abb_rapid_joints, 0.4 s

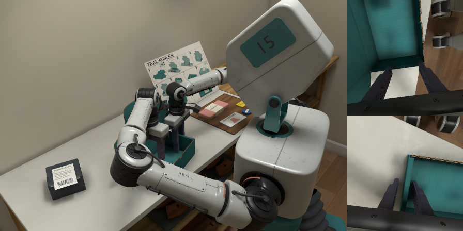R joints 102 32 -96 96 -79 89 -117, 471 -131 825, 0 0 -100, 0 100 0, 34. L joints 116 24 -99 92 -68 94 -23, 451 98 906, 0 7 -100, -100 -1 0, 70. Torso joints 202. Base. Camera -58 747 1606, 45 -72 -52, -86 -50 -5
T_ROB_R: MoveAbsJ [102.4,32.2,-96.3,95.7,-79.4,89.3,-117.1], vmax, fine, tool0;
T_ROB_R: g_MoveTo 34.1;
T_ROB_L: MoveAbsJ [116.0,23.7,-99.4,91.8,-67.8,94.5,-23.4], vmax, fine, tool0;
T_ROB_L: g_MoveTo 69.5;
Set_torso [202.1];
Set_base [0.0,0.0,0.0];

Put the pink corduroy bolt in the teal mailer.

T_ROB_R: MoveAbsJ [104.4,31.8,-94.9,94.9,-77.6,91.7,-117.3], vmax, fine, tool0;
T_ROB_R: g_MoveTo 39.7;
T_ROB_L: MoveAbsJ [115.6,28.4,-98.1,93.8,-67.4,92.9,-25.3], vmax, fine, tool0;
